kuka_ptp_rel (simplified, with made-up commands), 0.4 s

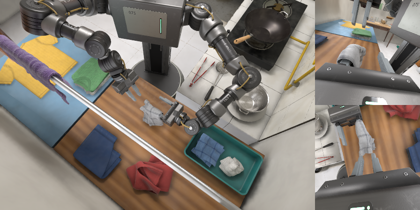R joints 120 14 -106 112 -45 5 -50, 500 38 948, 23 47 -85, 90 -44 0, 24. L joints 82 46 -96 89 -23 67 -125, 495 138 891, -40 -90 -14, -91 41 0, 64. Torso joints 577. Base. Camera 841 224 1751, -37 -9 -93, -22 98 -1

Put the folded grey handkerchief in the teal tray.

L: PTP_REL {A1 0.45, A2 -1.92, A3 -0.06, A4 -3.00, A5 -0.09, A6 1.29, A7 0.21}
L: GRIP(2.2)
